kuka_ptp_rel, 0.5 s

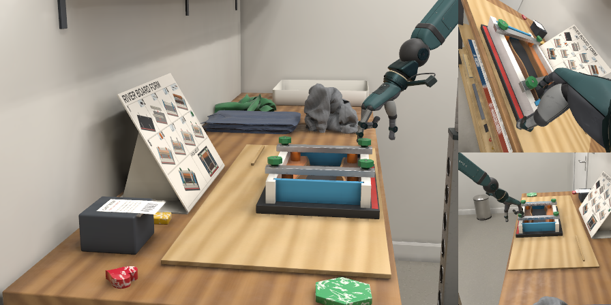R joints 58 4 132 6 0, 310 -373 115, 0 0 -100, 53 -85 0, 54, tips 15 0 124, 13 96 125, 7 43 74. Torso joints 595. Base. Camera 1992 -430 462, -96 -19 -23, -19 98 -1

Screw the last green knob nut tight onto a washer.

PTP_REL {A1 0.94, A2 0.74, A3 -0.86, A4 0.01, A5 -3.97}
GRIP(33.1)
SET_thumb({thumb_x -0.1, thumb_y 12.4, thumb_z 0.0})
SET_index({index_x 0.0, index_y -12.6, index_z -0.2})
